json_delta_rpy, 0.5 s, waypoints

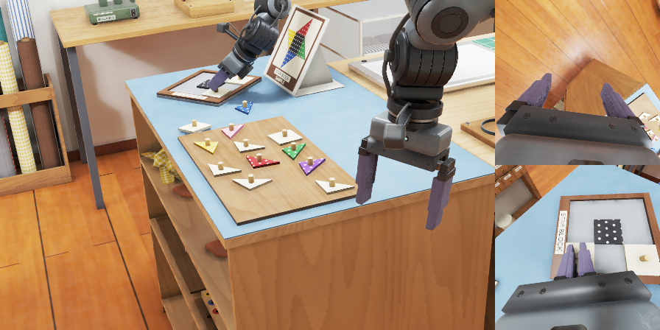R 368 -559 42, 52 -49 -70, -65 -76 5, 11. L 387 455 179, 13 -2 -99, 55 -83 9, 94. Base. Camera 815 1188 653, -26 -86 -43, -95 32 -7

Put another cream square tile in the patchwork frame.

{"right": {"position": {"x": -0.2, "y": -0.7, "z": -5.5}, "rotation": {"roll": 3.1, "pitch": -0.3, "yaw": 0.1}, "grip": 0.00}, "left": {"position": {"x": 0.0, "y": 0.1, "z": 0.1}}, "base": {"forward": -0.1, "left": -0.1, "turn_left": 0.0}}
